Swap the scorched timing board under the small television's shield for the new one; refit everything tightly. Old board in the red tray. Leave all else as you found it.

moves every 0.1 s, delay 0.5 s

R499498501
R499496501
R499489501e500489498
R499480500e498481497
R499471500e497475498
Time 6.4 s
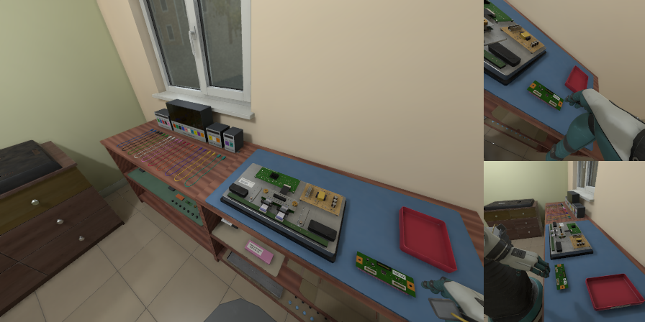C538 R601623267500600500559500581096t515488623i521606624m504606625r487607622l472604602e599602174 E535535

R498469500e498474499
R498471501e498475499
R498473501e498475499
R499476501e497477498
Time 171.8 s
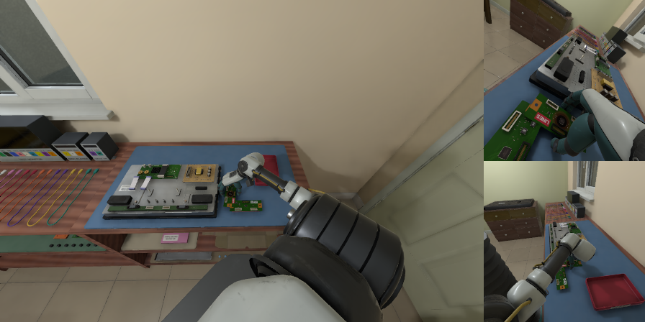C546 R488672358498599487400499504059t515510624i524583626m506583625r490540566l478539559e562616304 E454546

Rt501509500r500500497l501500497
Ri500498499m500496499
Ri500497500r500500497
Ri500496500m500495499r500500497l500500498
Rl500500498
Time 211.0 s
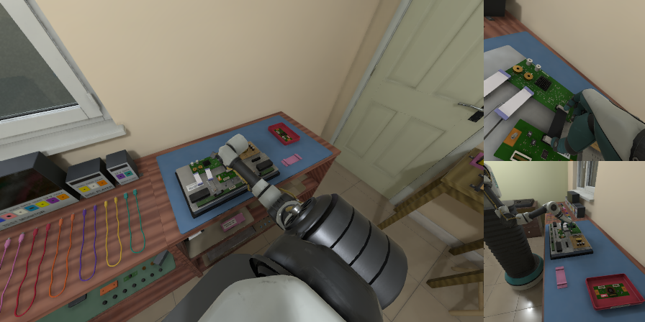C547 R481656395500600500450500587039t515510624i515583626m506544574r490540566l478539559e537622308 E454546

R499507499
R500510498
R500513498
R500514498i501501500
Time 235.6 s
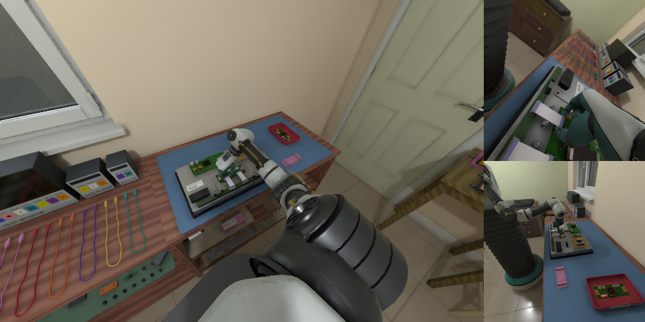C547 R483659374500600500412500453011t516529624i516565625m507545563r490543556l478542551e541612319 E454546

Rt500496500i500503500
Rt500496500i500503500
hold
Rm500500501r500499501l500500501
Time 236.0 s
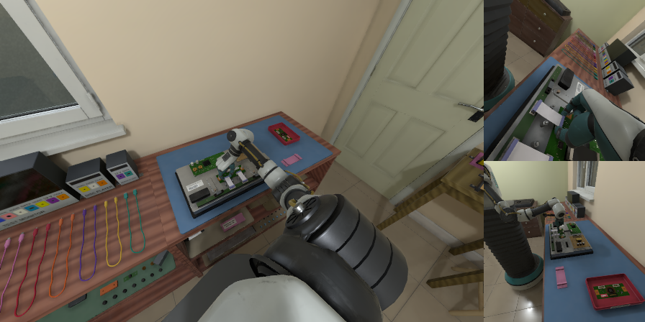C547 R483659374500600500412500453011t516529624i516565626m507545563r490543556l478542551e540612319 E454546

Rm500499505r500498504l500498504
R500497498m500498507l500499503
R500490498t499499500m500498507r500498506l500499504
R500483497m500500506r500500504
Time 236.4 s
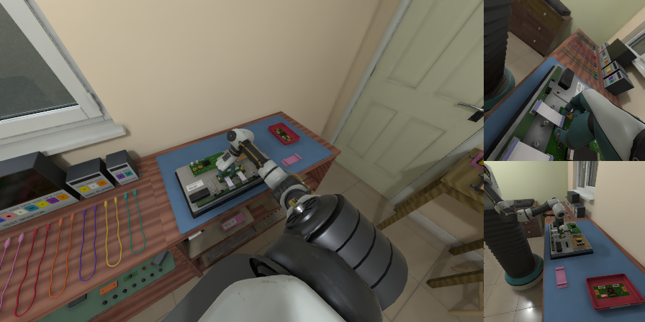C547 R483659374500600500412500453016t516526624i516568626m507545563r490543556l478542551e540612319 E454546

R499484489501499500500m500500505r500500503l501498504
R497490479500498500500m500500502r500500502
R496496474500497500500m499500502r500500502l501499503
R497498476500497500500r500500502
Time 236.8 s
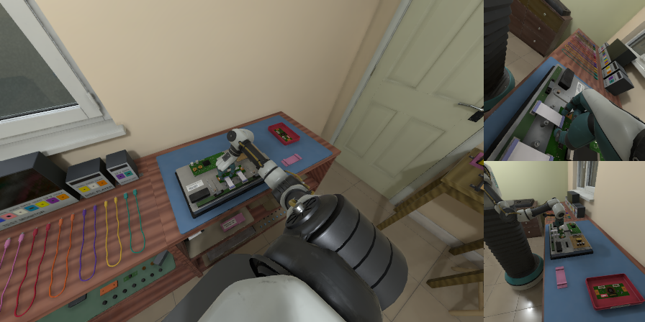C547 R483659374500600500412500453016t516525624i516569626m507544568r490541559l478541554e540612319 E454546

R498499484r500500502
R499499492l500500501
hold
hold
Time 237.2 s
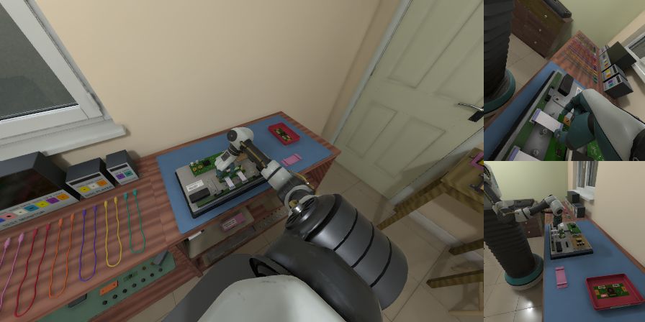C547 R482654369500600500412500452017t515524624i516569626m507543573r490541563l478539558e544612318 E454546

hold
hold
R499501499
R499504499
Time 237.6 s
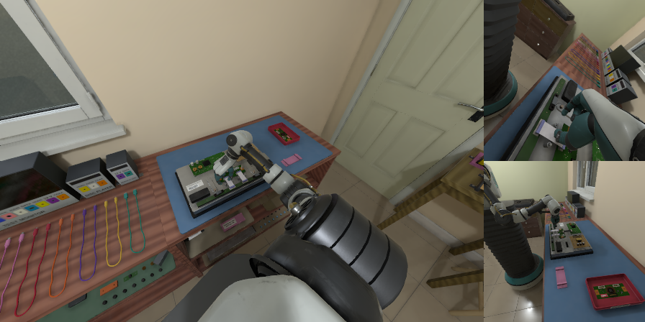C547 R481654364500600500413500450017t515524624i516569626m506544574r490541566l479539560e547614316 E454546

R499506499
R499506500
R500506499
R500506499
R500509499
R500511499
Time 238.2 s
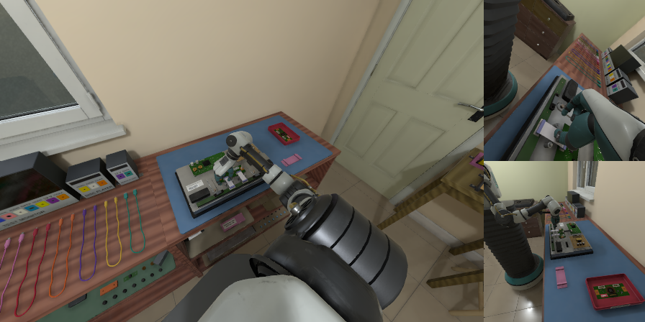C547 R481655364500600500413500450017t515524624i516569626m506544574r490541566l478539560e546614316 E454546

R500512499
hold
hold
R499509498
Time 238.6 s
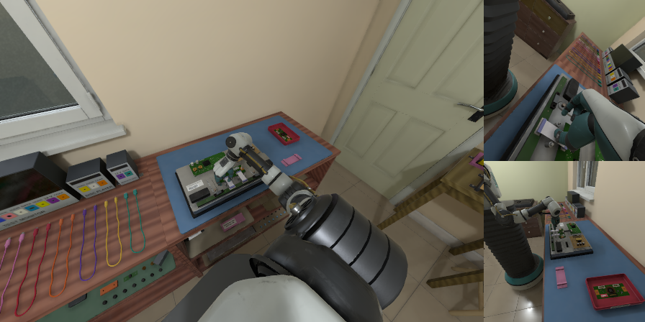C546 R481657365500600501413501450017t515524624i516569626m506544574r490541566l478539560e545615316 E454546

R499504498t499499501
R499498498t499499502
R499493499
R499489499
R499489499
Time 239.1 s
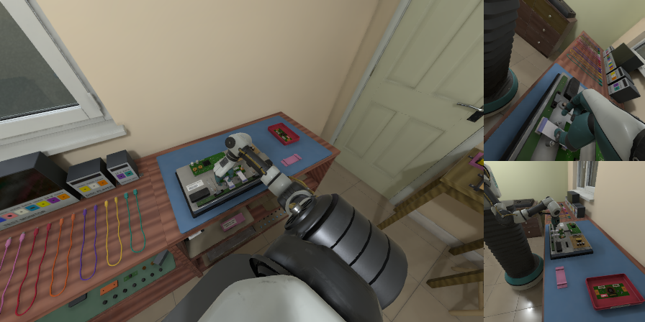C546 R481657366501600502413502450016t516525624i516569626m506544574r490541566l478539560e544615316 E454546

R500493498t500500499
hold
hold
hold
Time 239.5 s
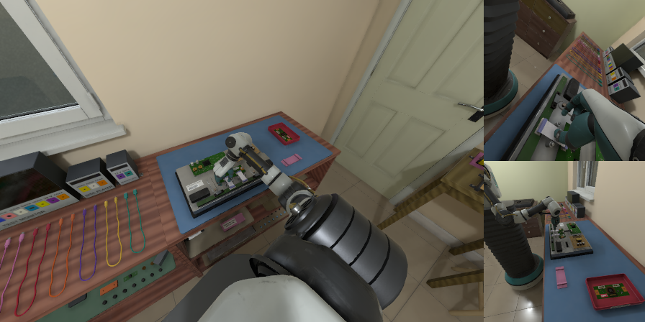C547 R481657365501600501413501450017t515524625i516569626m506544574r490541566l478539560e546615315 E454546

hold
hold
R499499499
hold
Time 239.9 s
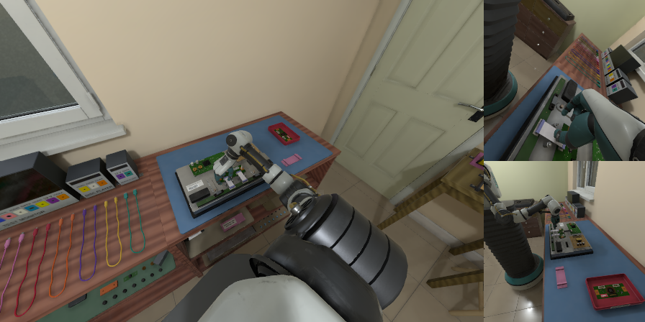C547 R481654365500600500413500450017t515524625i516569626m506544574r490541566l478539560e546614316 E454546

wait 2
R499489498t500495500i499505500
R498481495t500486500i499514500
R492480484
R487488471
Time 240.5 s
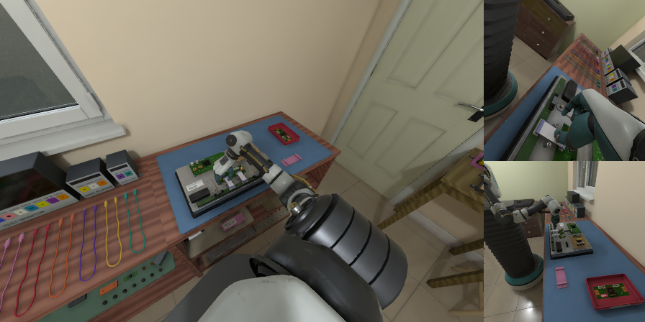C547 R481655365500600500413500450017t515524624i516569626m506544574r490541566l478539560e546614316 E454546

R485499465
R486507470
R491515481
R496517492
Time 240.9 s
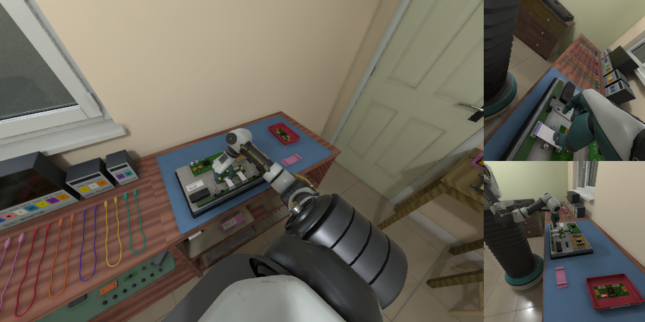C547 R480650364500600500413500450030t515516625i515578626m506544574r490541566l478539560e547613316 E454546

R500512498
R500504500
hold
hold
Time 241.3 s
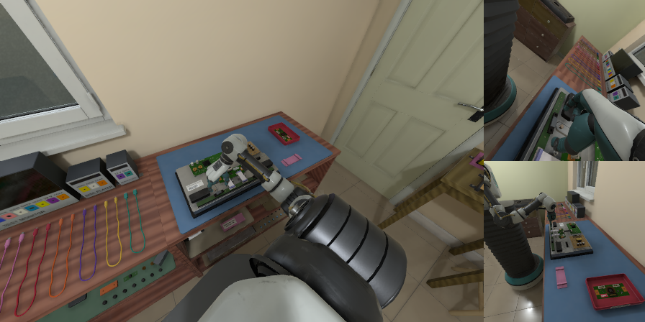C546 R475651353500600500413500450038t515510624i515583626m506544574r490541566l478539560e547618311 E454546

hold
R499503500500494500500
R499508500500490500500
R499511500500491500500
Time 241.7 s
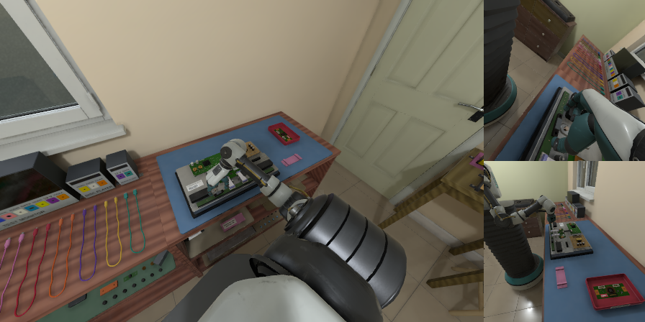C547 R475655352500600500413500450038t515510624i515583626m506544574r490541566l478539560e546620308 E454546

R499509500
R500505500500499500500
hold
hold
hold
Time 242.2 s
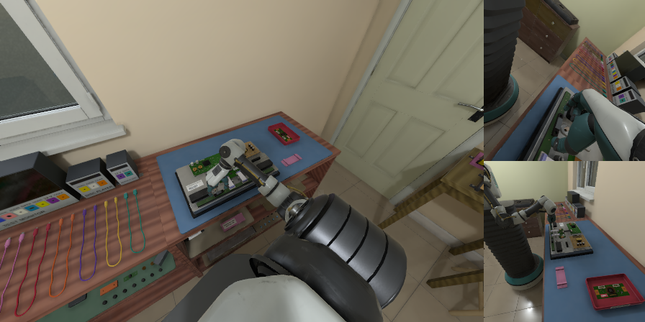C546 R475657352500600500417500445038t515510624i515583626m506544574r490541566l478539560e543620309 E454546

Rt500507500i500496500
Rt500511500i500490500
hold
Rt500504500i500495500
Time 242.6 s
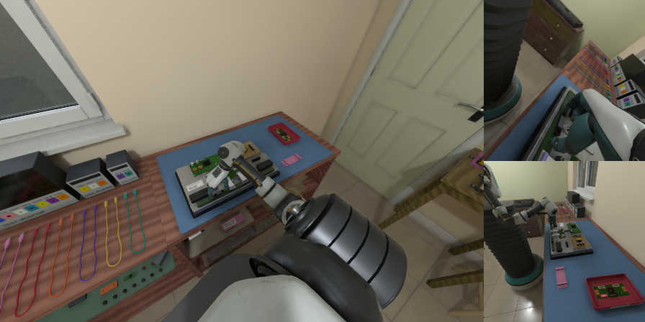C546 R475660352500600500419500441039t515510624i515583626m506544574r490541566l478539560e541621308 E454546

Rt501501499i501496499
Rt501506499i501491499m501500498r500500498l501500498
Rt501508499i501490499m501500497r500500497
Rt500509499l501500497
R499497499t500509499i501490499m500500497r500500497l501500497
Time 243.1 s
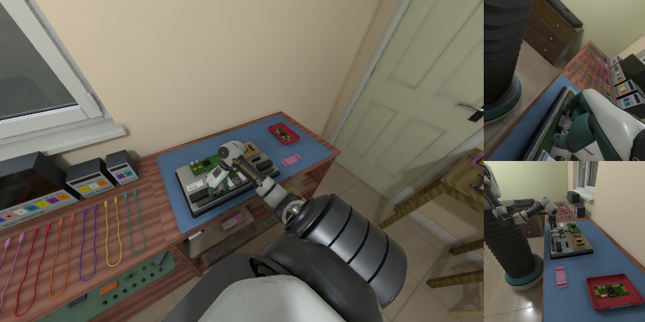C546 R475659352500600500419500442029t514517625i514579626m506544574r490541566l478539560e542621308 E454546

R499488499m500500497r500500497
R500477500m500500497l500500498
R504470506500501500500m500500497r500500497l500500498
R511471513500503500500
